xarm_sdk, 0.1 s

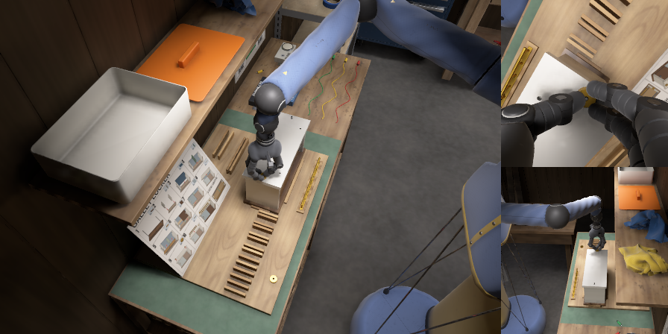R 794 -167 239, 0 0 -100, 93 36 0, 2, tips 0 -10 173, 15 12 176, -15 16 178. Base. Camera 660 635 1332, 14 -59 -79, -98 -21 -1
arm.set_servo_cartesian([793.7, -166.8, 239.1, 179.7, 0.0, 110.9])
arm.set_gripper_position(9)
arm.move_thumb(0.0, -10.4, 173.0)
arm.move_index(15.2, 11.6, 176.2)
arm.move_middle(-15.2, 15.8, 177.8)
base.move(0.0, 0.0, 0.0)

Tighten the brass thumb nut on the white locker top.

arm.set_servo_cartesian([793.9, -168.5, 234.8, 179.8, -0.1, 100.6])
arm.set_gripper_position(0)
arm.move_thumb(0.0, 2.4, 166.9)
arm.move_index(15.2, 0.7, 170.6)
arm.move_middle(-15.2, -1.5, 171.1)
